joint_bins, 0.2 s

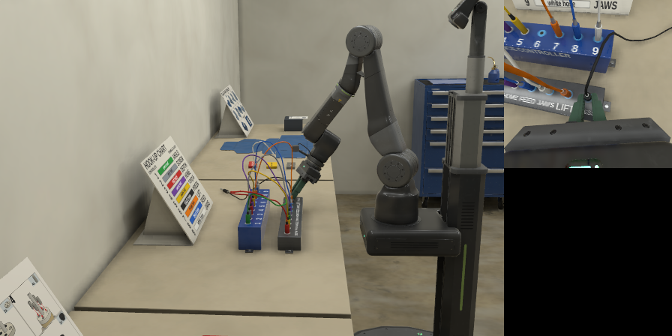R joints 22 24 119 68 22 -97, 412 -86 864, 55 15 -82, 24 -97 -2, 13. Torso joints 406. Base. Camera 381 1944 1487, 8 -96 -25, -100 -8 -2

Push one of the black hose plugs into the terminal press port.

128 128 128 128 128 128 62 128 128 128 128
